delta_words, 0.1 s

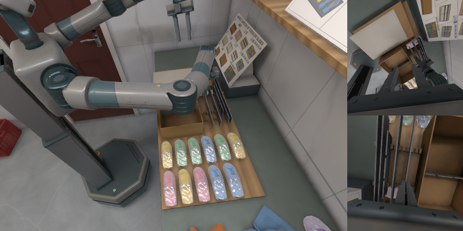R 121 697 742, 0 100 0, -100 0 -9, 3. L 21 442 912, 10 92 -38, 94 -21 -26, 48. Base. Camera 1631, -6 76 64, 100 8 0

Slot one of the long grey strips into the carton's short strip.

R left 1 up 4 close 3 L right 0 B500500500
